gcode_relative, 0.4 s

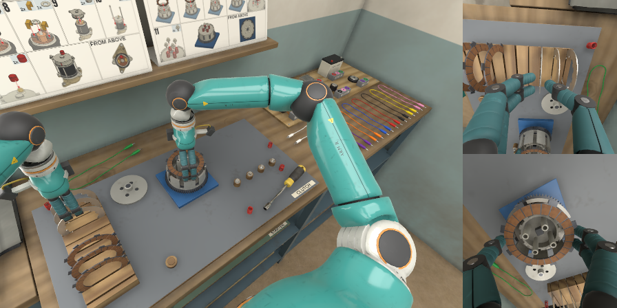R 577 -103 116, 0 0 -100, -93 36 0, 106, tips 0 -64 145, 12 59 146, -12 59 147. L 580 207 143, -1 0 -100, 100 1 -1, 14, tips 0 16 145, 12 -15 147, -12 -15 147. Base. Camera 130 133 692, 50 -47 -73, -60 -79 9

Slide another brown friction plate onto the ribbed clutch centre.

T1 G91 G1 X-1.1 Y0.3 Z-3.3 A0.4 B-0.6 C-0.8 S90.8
T2 G91 G1 X0.9 Y-1.7 Z-17.5 A0.0 B0.0 C0.0 S14.1
